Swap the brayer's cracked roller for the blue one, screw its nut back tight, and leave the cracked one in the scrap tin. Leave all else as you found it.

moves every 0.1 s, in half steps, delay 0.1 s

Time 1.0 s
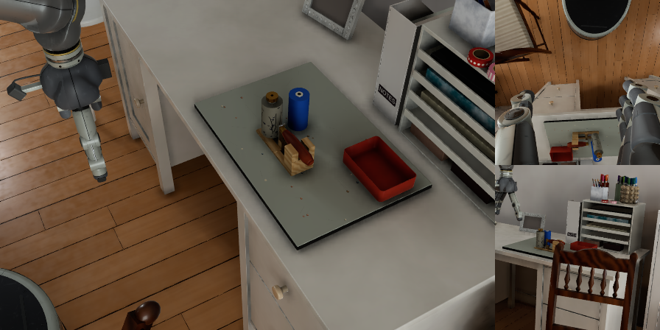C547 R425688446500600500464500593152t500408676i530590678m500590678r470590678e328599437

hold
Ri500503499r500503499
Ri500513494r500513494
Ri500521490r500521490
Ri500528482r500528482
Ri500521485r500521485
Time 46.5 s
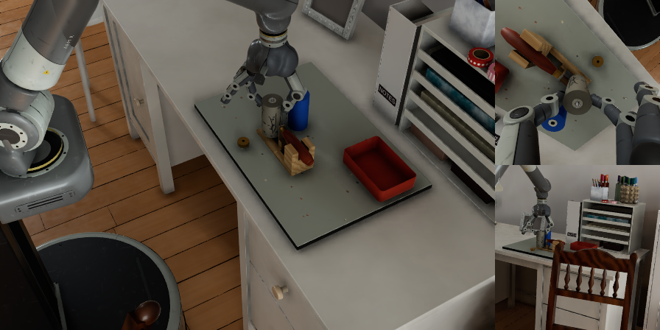C547 R511730516500600500408500539041t500466675i530604672m500531677r470604671e438611471

Ri500495502m500456480r500493504
R500490502i500497501
R497476503i500496502r500496503
R495462503r500496502
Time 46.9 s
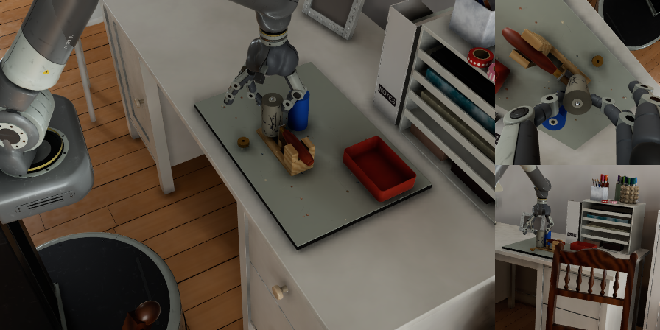C547 R511728516500600500408500539041t500466675i530598675m500531678r470597675e437611471

R495450503
R498440502
R500430500
R500424500
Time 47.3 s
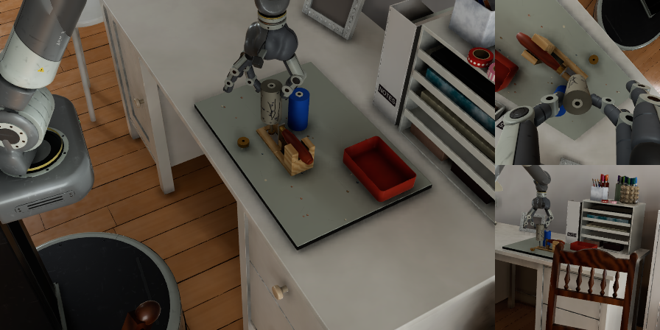C547 R510715516500600500408500539041t500466675i530595677m500531678r470594676e431607471

R500424500
R502430498
R509434496
R525450487500506500500
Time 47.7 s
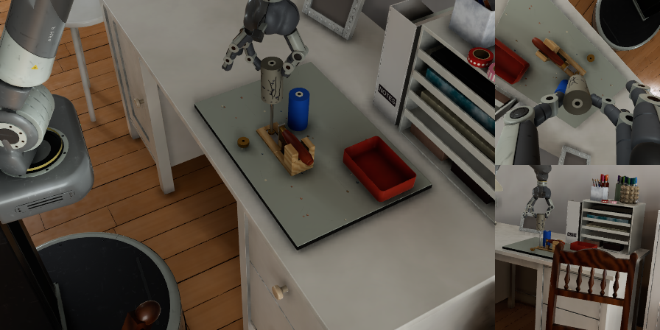C547 R511700516500600500408500539041t500466675i530595677m500531678r470594676e427605471

R549476474500512500500
R570500462500516500500
R586510456500520500500
R595512452500522500500
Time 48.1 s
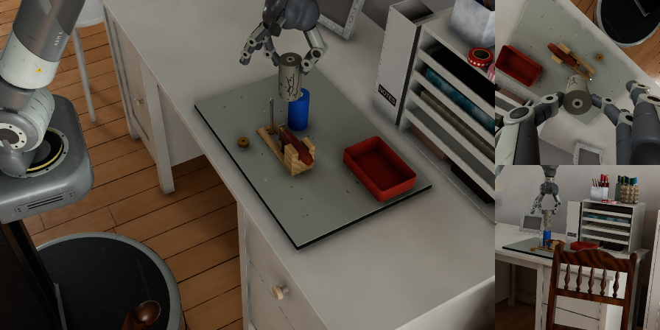C547 R525697509500600500413500550041t500466675i530595677m500531678r470594676e436610470

R597514450500522500500
R598514448500522500500
R597512450498522498500
R595514452498522498500
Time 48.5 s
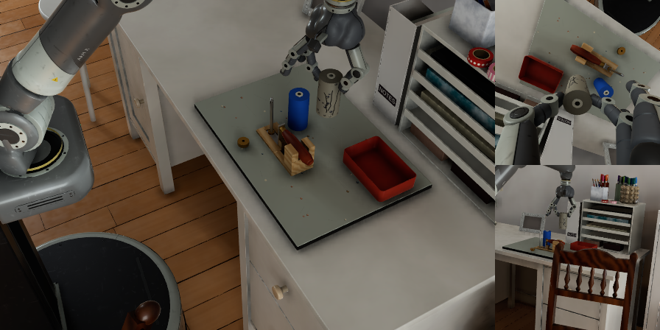C547 R547700498499600500423499564041t500466675i530595677m500531678r470594676e453623469

R588518456500520498500
R579528460500518498500
R563550467498514498500
R544566477498510498500
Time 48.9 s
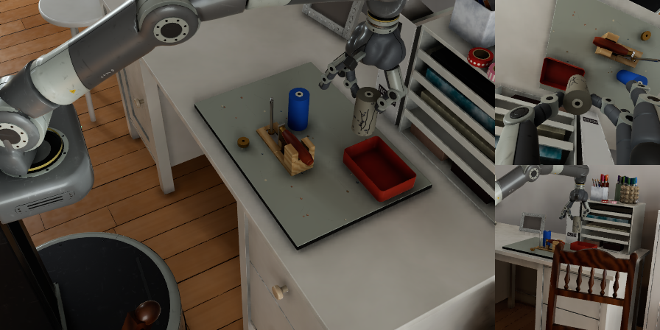C547 R564708489499600500432499574041t500466675i530595677m500531678r470594676e467641471

R523558491
R507538497
R500518500
R500504500500500498500
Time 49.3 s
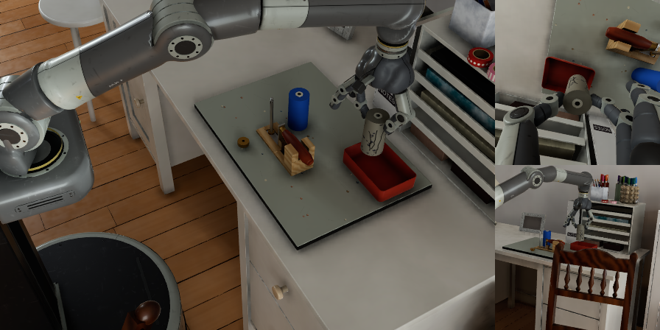C547 R567718487499600500434500575041t500466675i530595677m500531678r470594676e470645470

hold
hold
R500516500
R498536500
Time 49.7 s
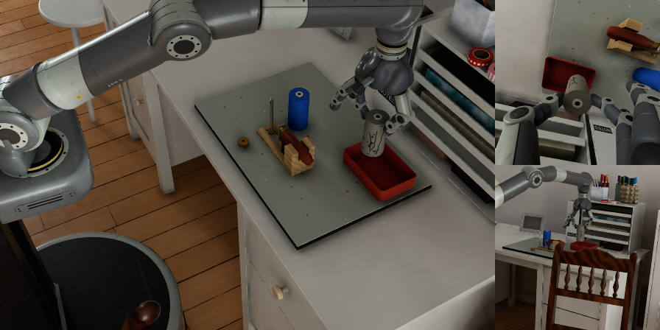C547 R567719487500600500434500575041t500466675i530595677m500531678r470594676e470645470

R498548500
R498548502
R498540500
R500528500t500522493m500466487
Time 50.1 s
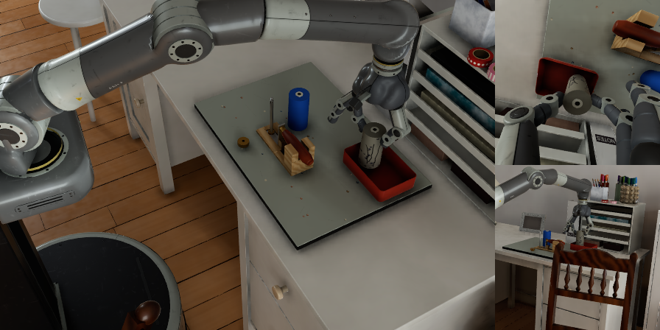C547 R566730487500600500434500575041t500466675i530595677m500531678r470594676e470646469

R500512500t500508498m500488497
R500502500t500499500m500501500
Rt500498500m500502500
Rt500497500m500502500
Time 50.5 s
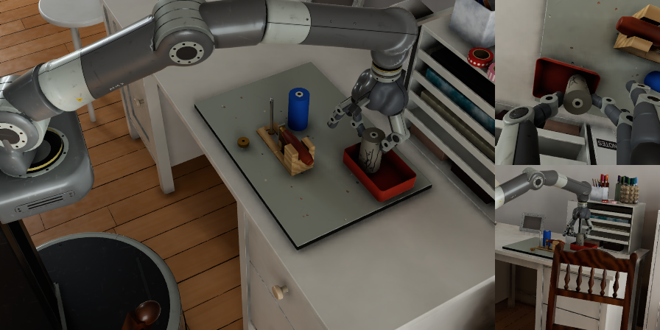C547 R566731487500600500434500575046t500464675i530595677m500534678r470594676e471647468

Rt500496500m500503500
Rt500491500i500515492m500508500r500515492
Rt500490500i500522487r500520489
R500500500t500493501i500522486r500522486
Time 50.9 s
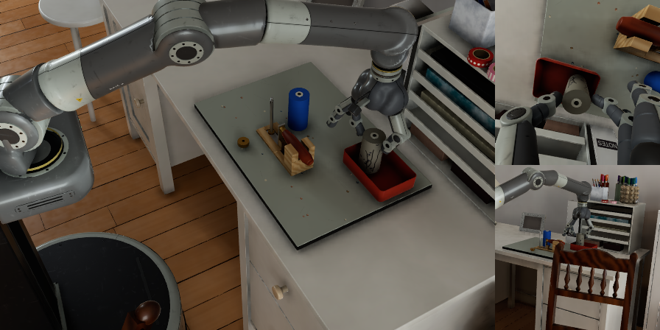C547 R566731487500600500434500575058t500458675i530606671m500539678r470605671e471647468

R500496500t500498501i500515490m500502500r500517488
R500478500i500510492r500512491
R500460500t500502500i500507494r500508494
R497444503
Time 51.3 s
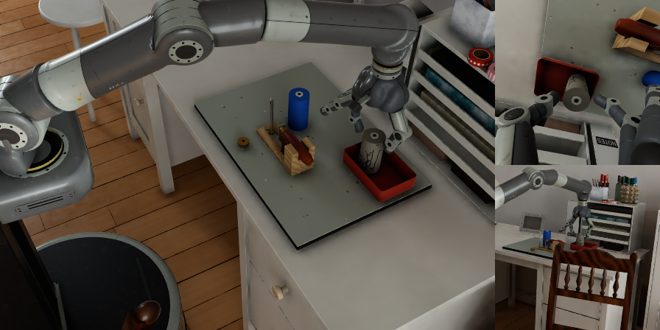C547 R566727487500600500434500575063t500455676i530622659m500541678r470623658e470646469

R490444508500496500500r500501499
R477458521500492500500
R461476536500488500500i500501499
R445492553500482502500r500502498
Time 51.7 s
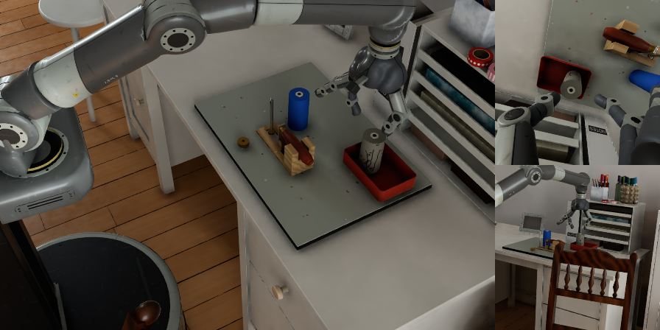C547 R562718492501600500430500571062t500456676i530624657m500541678r470623659e465638470

R435498561500478502500
R427500568500476500500
R425498567500476500500
R425498569500476500500e462460506
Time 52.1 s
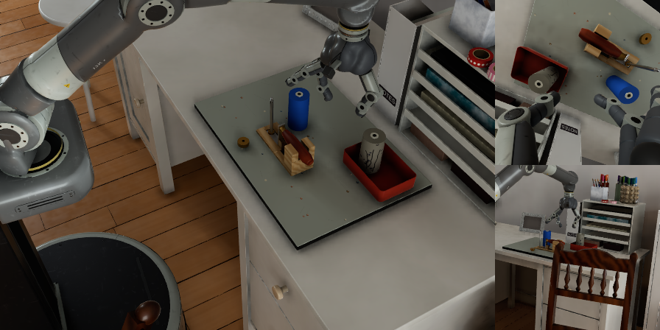C547 R546717506501600500418501558062t500456676i530625657m500541678r470623659e456626472

R427500568500476502500
R432500565500478502500
R440498558502480502500
R454500543502486502500
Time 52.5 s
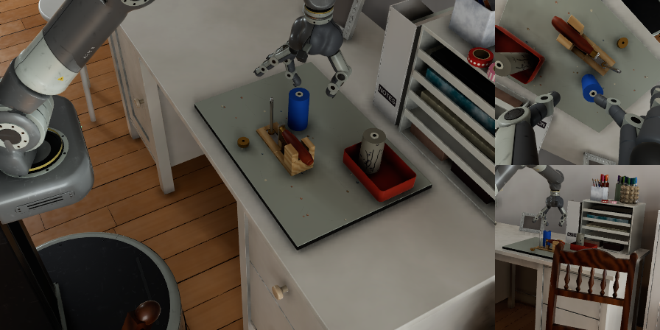C547 R531717521500600500410500543062t500456676i530625657m500541678r470623659e449620474

R470500526500492500500
R487500513500496500500
hold
R500500500
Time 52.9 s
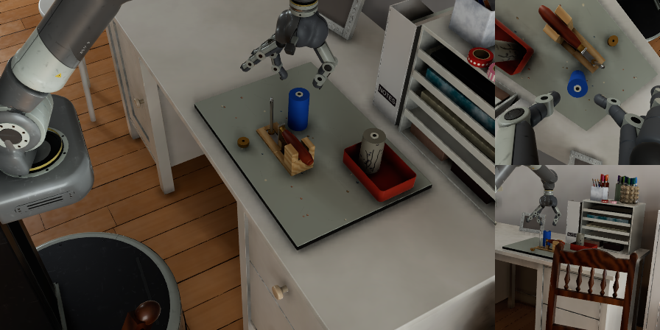C547 R527717524500600500408501539062t500456676i530625657m500541678r470623659e447618475

hold
hold
R500504500
R500520498
R500536500
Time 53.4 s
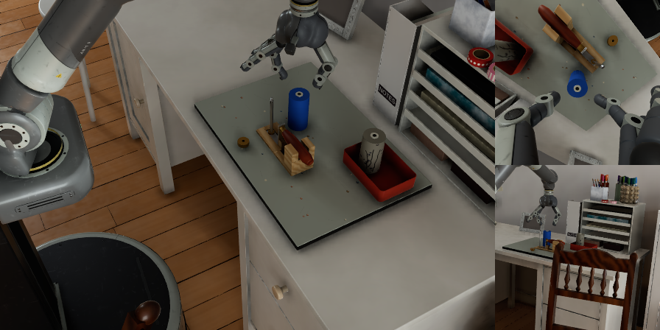C547 R527718524500600500408500539062t500456676i530625657m500541678r470623659e447619475

R502548500
R500552500t500504500m500496500r500502498
R500546500t500512500m500488500
R500538500t500504500m500497500
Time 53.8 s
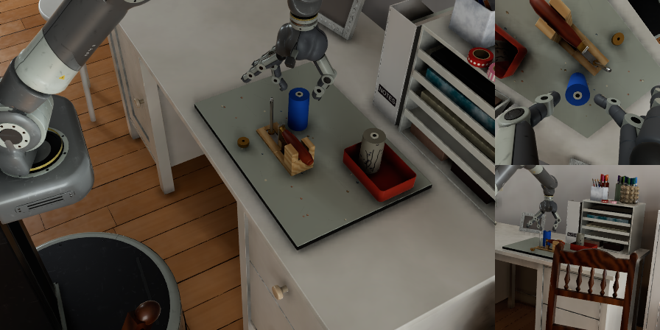C547 R527729524500600500408500539059t500457676i530625657m500540678r470622659e451622475

R500522500t500509498i500497503m500487497r500501499
R500506500500498500500t500520494i500494505m500471490r500498501
Rt500532489i500493506m500454480r500495504
Rt500533488i500492506m500454479r500493506
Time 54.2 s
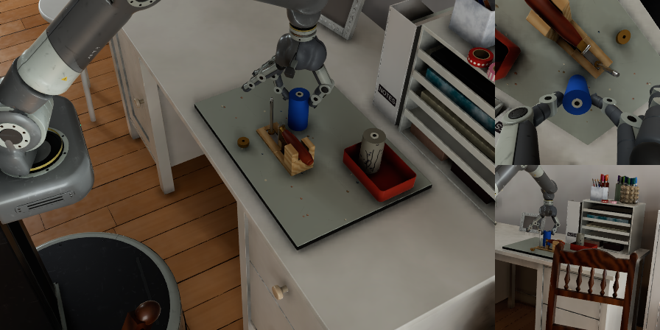C547 R527733524500600500408500539043t500465675i530621660m500531677r470619662e452623476

Rt500533488i500492506m500454479r500494504
Ri500492506r500495503
R500496500i500492505r500496503
R500480500i500492505m500453478r500493504
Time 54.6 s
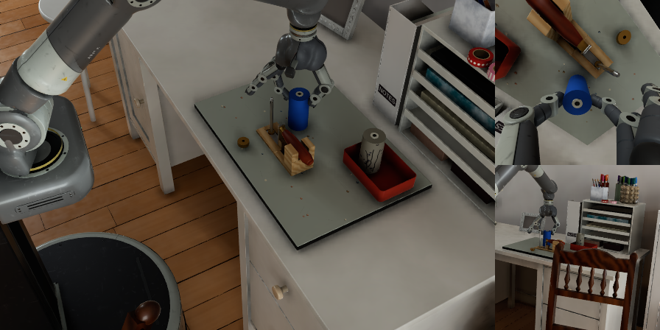C547 R527733524500600500408500539042t500466675i530612667m500531677r470610668e452623475

R500460500i500492505r500493504
R500436500i500492505r500497502
R500418500i500492505r500496502
R498408500i500493504r500496502
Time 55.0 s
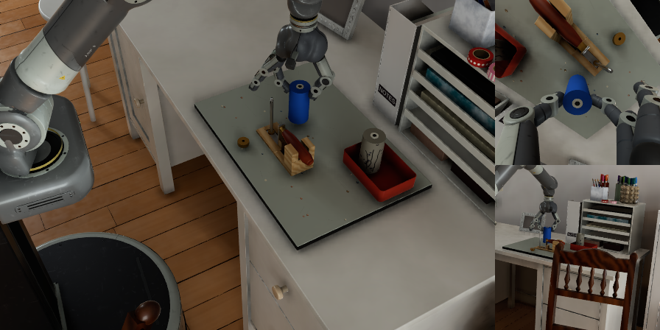C547 R528722524500600500408500539042t500466675i530603673m500531677r470605672e448619475

R495406497r500497501
R478412489500498500500r500497501
R459426481500494500500r500497501
R443454471500492500500i500499500r500495502
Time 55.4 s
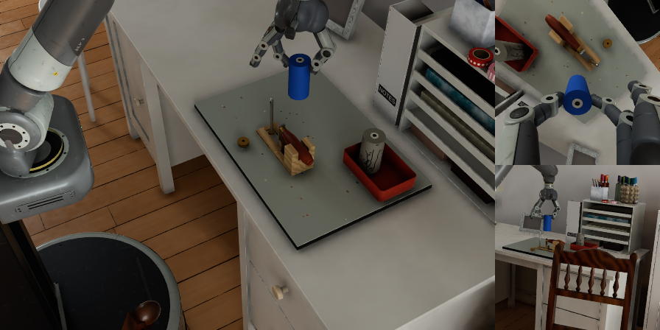C547 R524703523500600500407500537042t500466675i530597676m500531677r470600674e439612473

R436486467500492502500
R446502474500492502500
R465504482500494502500i500498501r500498501
R484502490
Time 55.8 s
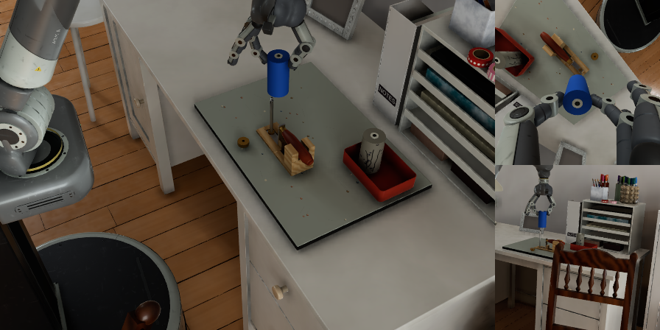C547 R512700517501600500405500532042t500466675i530596676m500531677r470596676e428606470

hold
hold
hold
R498506500
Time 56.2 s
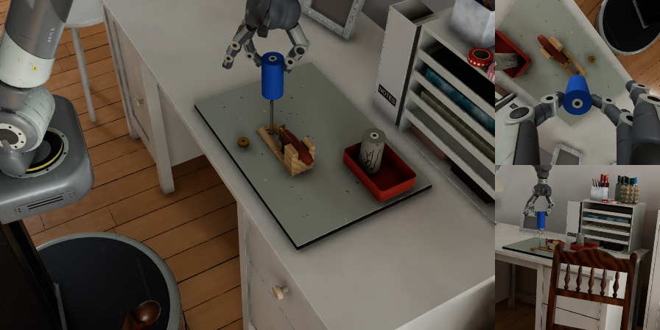C547 R511700516500600500405500531042t500466675i530595677m500531677r470595676e427605470

R498510500
R498512500
R500510500
R500510500
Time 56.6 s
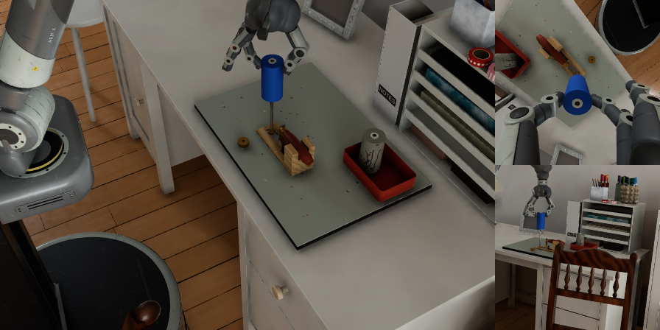C547 R511702516500600500405500531042t500466675i530595677m500531677r470595676e428606470

R498510500
R498510500
R500510500
R502510500
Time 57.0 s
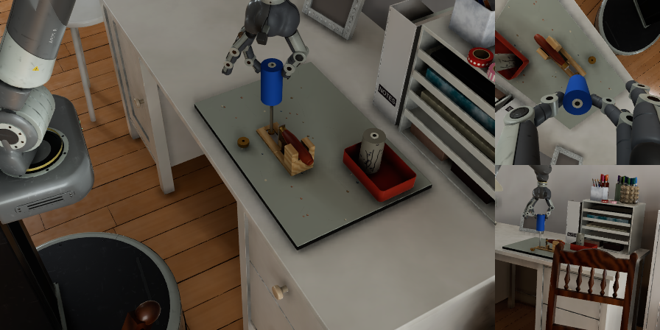C547 R511705516500600500405500531042t500466675i530595677m500531677r470595676e429606470

R500510500
hold
hold
hold
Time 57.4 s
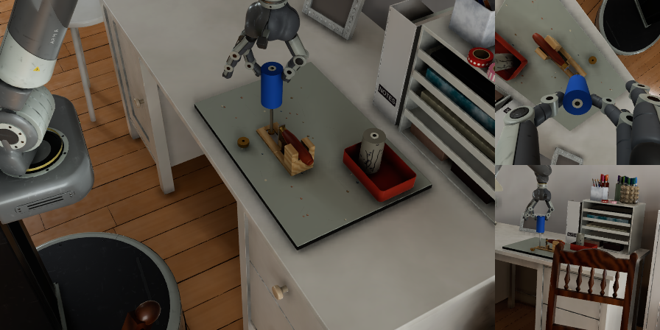C547 R511707516500600500405500531042t500466675i530595677m500531677r470595676e429606470

R500520500
R500544500
R500562500
R500568500
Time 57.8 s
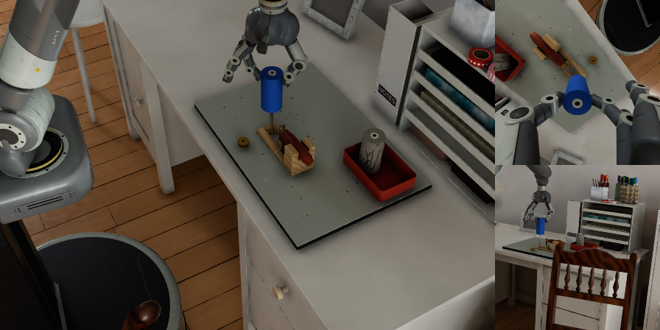C547 R511713516500600500405500531041t500466675i530594677m500531677r470595676e432608470

R498568500
R500560500
R500546500
R500530500t500525492m500463486
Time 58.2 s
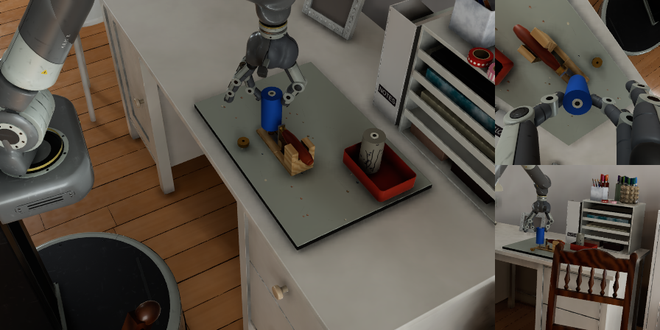C547 R511728516499600500405499531041t500466675i530594677m500531677r470595676e438611470

R498516500t500509498m500487497
Rt500499500m500501500
Rt500498500m500502500
Rt500497500m500502500
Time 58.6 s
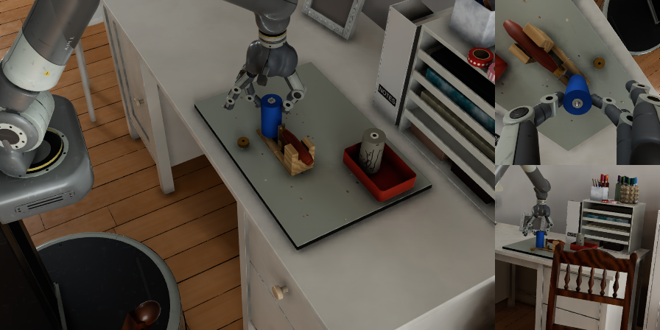C547 R511730516500600500405500531046t500464675i530594677m500534677r470595676e438612471

Rt500496500m500503500
Rt500492500i500515492m500508500r500515492
Rt500492500i500519490r500517491
Rt500495501i500519489m500505501r500520488
Ri500514490r500516489
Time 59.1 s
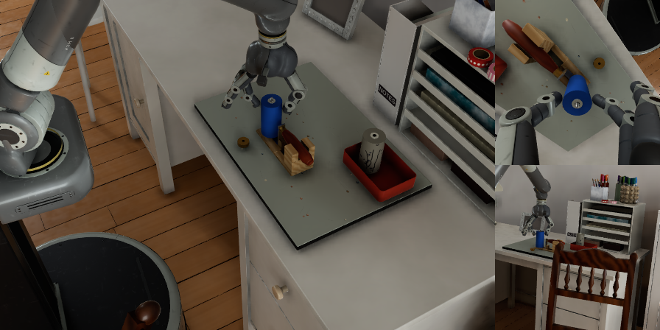C547 R511731516500600500405500531060t500457675i530609669m500540677r470608670e438612471

R502486500i500509493r500513490
R500468500i500508493r500509493
R498452498i500507494
R497442497t500501500m500499500r500503497
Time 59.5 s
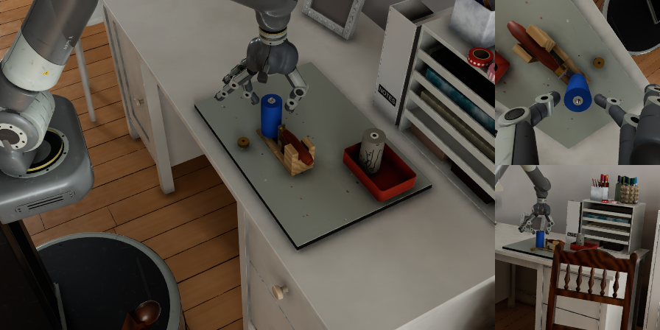C547 R511726516500600500405500531062t500456676i530620661m500541678r470623658e436610470

R485448493500508500500t500509500m500491500r500501499
R469468485500520500500t500504499m500494499
R451492473500532500500t500516496i500496503m500477494r500499501
R438510464500540500500t500505500i500501499m500495500r500502498
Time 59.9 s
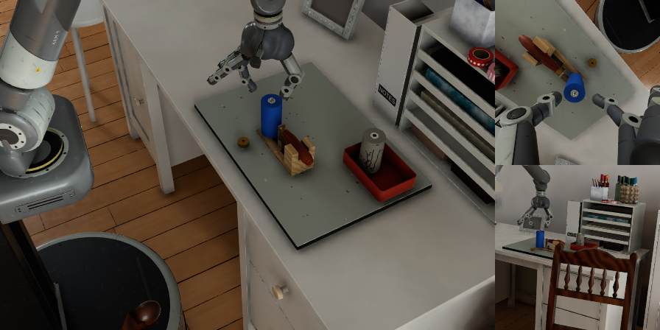C547 R506717513500600500409500541051t500461676i530624658m500535678r470623659e426605469

R440536466500536502500t500504501m500497501
R452566475500528502500t500499501m500502502
R472586486500518502500t500512497i500496503m500481494r500499500
R489588493t500501500i500501500m500499500r500503497
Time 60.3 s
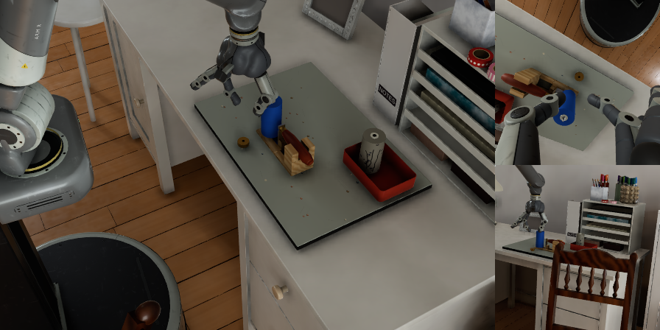C547 R494728507500600500422500562039t500466676i530624657m500528678r470622660e423603469

R498572498t500509498i500497503m500489497r500501499
R500552500t500497502i500503498m500511504r500505496
R498528502t500497501m500508502r500505496
R500510500500500498500
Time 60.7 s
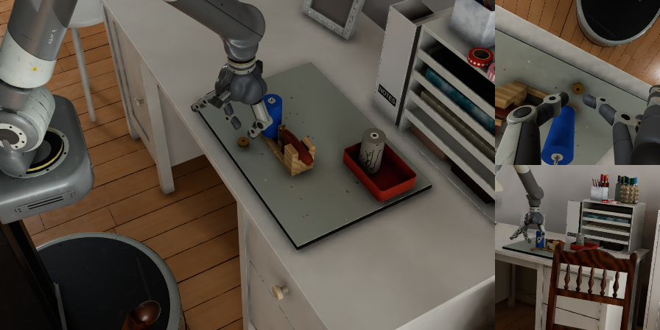C547 R494742507499600500422500563027t500472675i530624658m500522677r470620661e430607470

hold
Rr500502498
Rt500500501m500500501
R500510500t500502500m500496499r500499500
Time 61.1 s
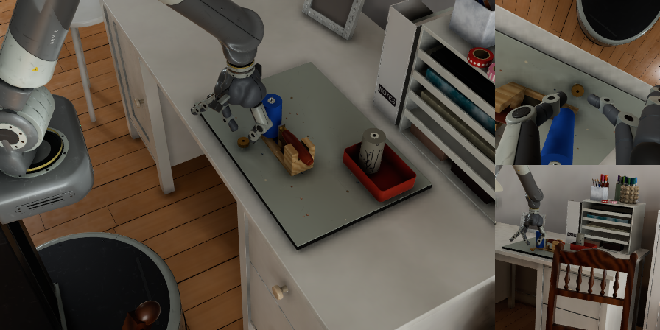C547 R494742506500600500422500563037t500469676i530624658m500529678r470624657e430607470

R500528500t500508498i500497502m500488497r500496504
R500538500t500505500i500501499m500495500r500501500
R500536500t500504500m500497501
R498526500t500503501i500504496m500499502
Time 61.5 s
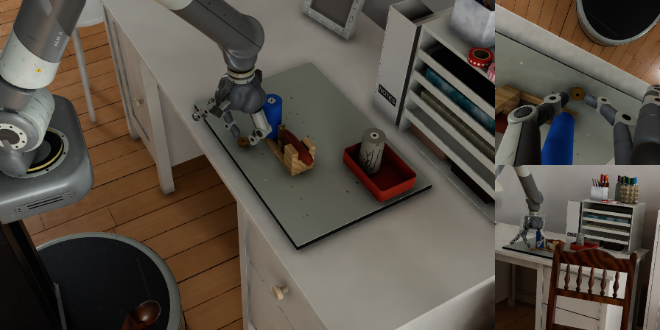C547 R494749506500600500422500563025t500473675i530621661m500522677r470624658e435609470

Rt500504501m500501501
hold
Rt500506498i500503497m500490497
Rt500517493i500501499m500471487r500497502
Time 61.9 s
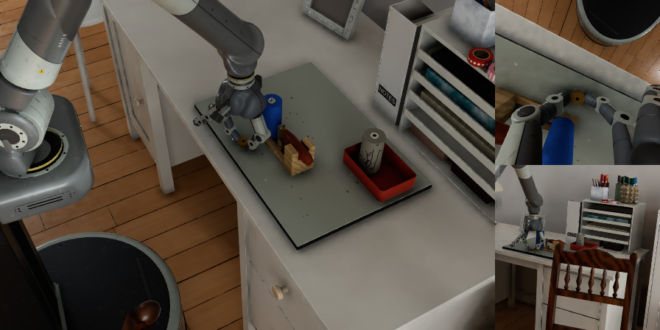C547 R494750506500600500423500563024t500476676i530620661m500523678r470624658e435610471

Rt500527487i500497502m500456476r500493506
Rt500527487i500494505r500490508
R500490500i500493505m500459478r500492506
R500470500t500526488i500496503r500494504
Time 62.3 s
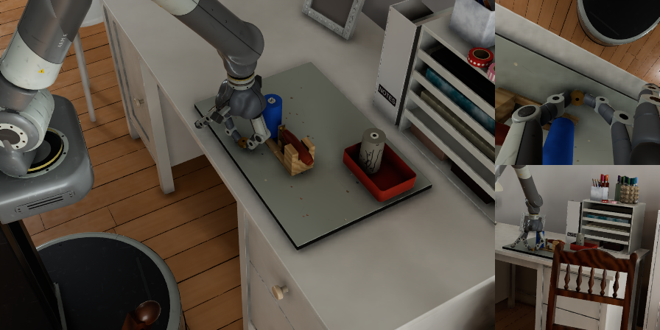C547 R494751506500600500422500563019t500478675i530613667m500520677r470614666e435610471

R500442500i500496502r500497502
R500418500i500495503
R500404500
R500402500i500494504r500502498
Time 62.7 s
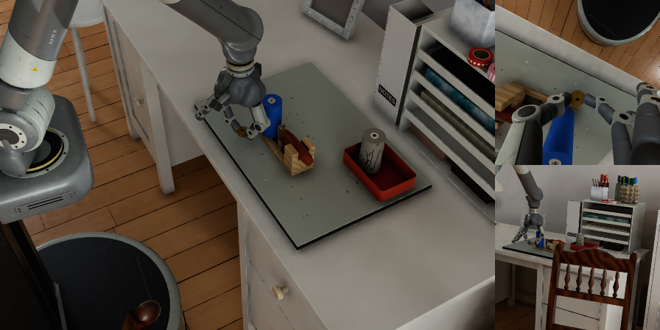C547 R494736506501600500422500563019t500478675i530608670m500520677r470606672e424604469

R504412501500494502500
R511426507500486502500
R518452510500476502500
R526480514500464500500i500500499
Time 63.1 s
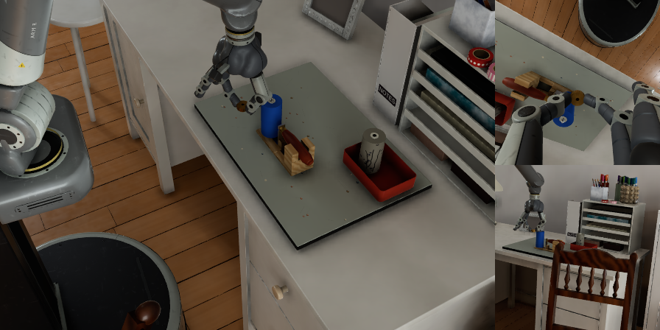C547 R495719507500600500418500557019t500478675i530603673m500520677r470602674e418601469

R531498515500456500500
R535504518500452500500
R534504520500450500500i500496502
R534504520500450500500i500494503
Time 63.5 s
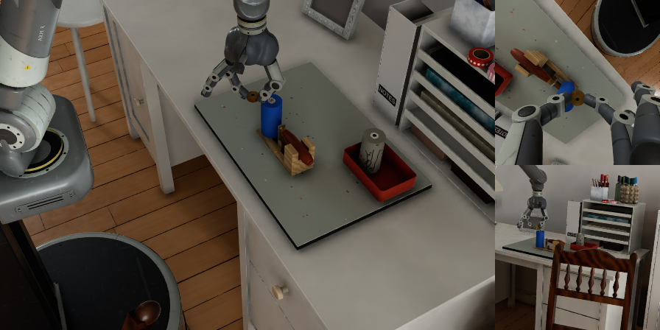C547 R502718511500600500403500526019t500478675i530603673m500520677r470602674e426605468

R533504520500452500500
R531504517500456498500
R526504514500464498500i500497501e535518483
R518502510500474500500e539522464
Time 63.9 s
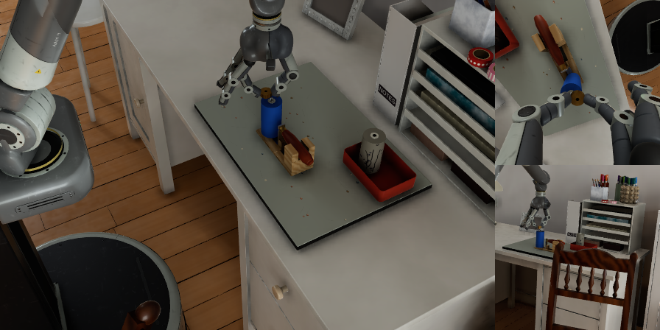C547 R509719515500600500400500491019t500478675i530597675m500520677r470602674e434609467

R511500505500484500500e528518465
R504500501500494498500e510508482
Re501500496
hold
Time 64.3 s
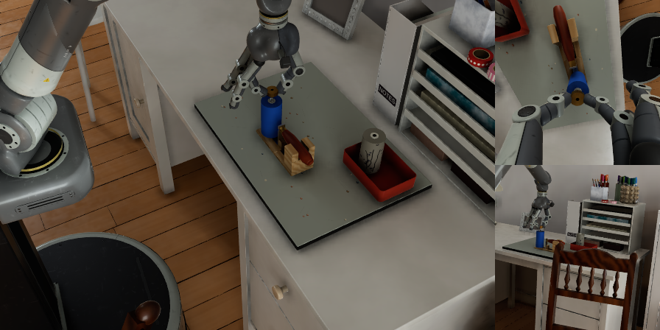C547 R511719516500600500402500481019t500478675i530595676m500520677r470602674e438611462

hold
hold
R498504500
R498510502
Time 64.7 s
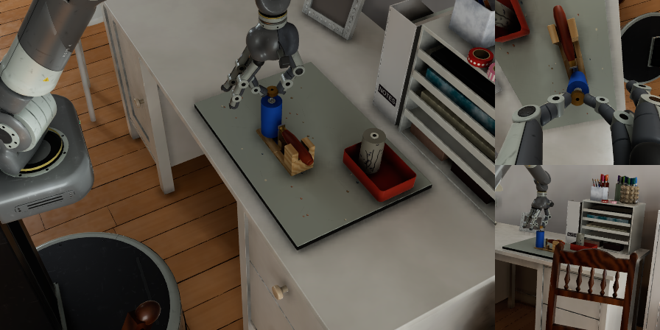C547 R511719516500600500402500481019t500478675i530595676m500520677r470602674e438611462

R498512502
R500510500
R500510498
R500510500
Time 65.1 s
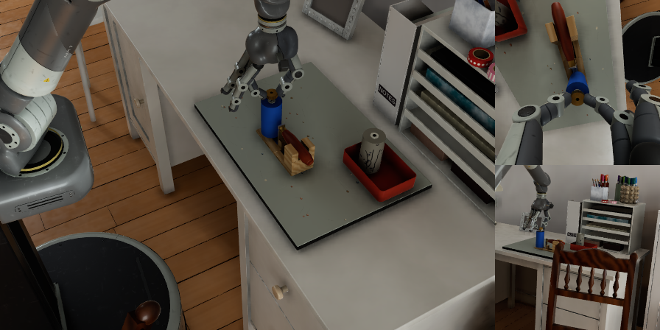C547 R511722516500600500402500481019t500478675i530595676m500520677r470602674e439612462

hold
hold
R500502500500544500500t500528487m500456476
R500502500500590500500t500529486m500455474
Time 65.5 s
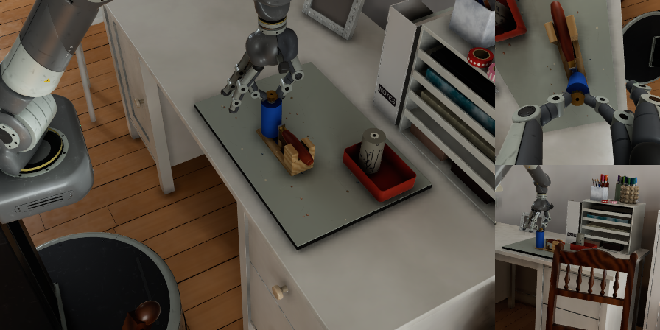C547 R511722516500600500400500494019t500478675i530595676m500520677r470602674e438611463

R500502500500606500500
R500502500500608500500m500454473
R500502500500606500500
R500502500500606500500
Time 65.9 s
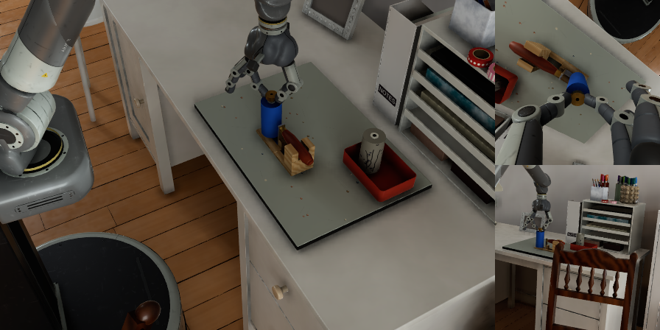C547 R511722516500600500426500567019t500478675i530595676m500520677r470602674e436610468

R500502500500608500500
R500502500500608500500
R500502500500606500500
R500502500500606500500
